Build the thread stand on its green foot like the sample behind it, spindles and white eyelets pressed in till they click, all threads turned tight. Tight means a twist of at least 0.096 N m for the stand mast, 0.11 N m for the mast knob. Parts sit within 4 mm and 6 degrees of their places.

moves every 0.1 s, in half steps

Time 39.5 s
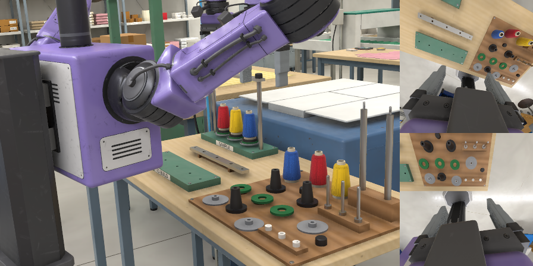C515 R530547527500600500564500423094e534504444 L510544628500600500564500423094e429485605

hold
R500496500 L500496500
R500484500e500484500 L500484500e500484500
R500466500e500466500 L500466500e500466500
R500446500e500448500 L500446500e500448500
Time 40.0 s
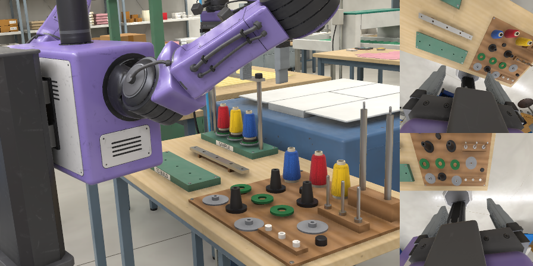C515 R530544527500600500564501423094e534503444 L510542628500600500564500423094e429483605

R499430498e497436500 L499430498e500438497
R499428498e497434500 L499428498e500436497
R500432500e497434500 L500432500e499438498
R500436500e498436501 L500436500e500438500
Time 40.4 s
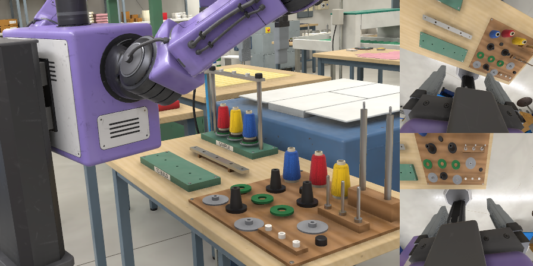C515 R530534527500600500564500423094e534493444 L510532628500600500564500423094e429474604

R500438500e500438500 L500438500e500438500
R500436500e500438500 L498436501e500438500
R500438500e500440500 L498438501e500438500
R500442500e501442502 L498442501e500440500
